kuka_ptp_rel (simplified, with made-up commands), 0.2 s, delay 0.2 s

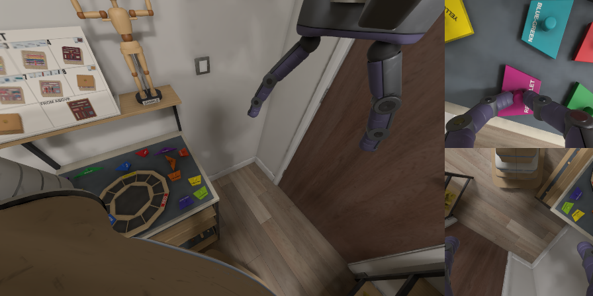R joints 150 -17 -137 55 77 99 -148, 283 24 530, 0 0 -100, 0 100 0, 126, tips 0 -74 146, 0 74 147. L joints 105 124 -135 51 -57 20 103, -70 713 38, 13 -3 -99, -21 -98 0, 8, tips 0 12 146, 0 -13 146. Torso joints 601. Base. Camera 84 44 652, 61 33 -72, 48 -88 0

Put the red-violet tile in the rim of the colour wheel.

R: PTP_REL {A1 -0.07, A2 -0.04, A3 0.07, A4 -0.09, A5 -0.16, A6 0.08, A7 -0.10}
L: PTP_REL {A1 -7.10, A2 2.04, A3 6.99, A4 12.08, A5 -1.86, A6 -1.95, A7 -4.41}
L: GRIP(0.0)
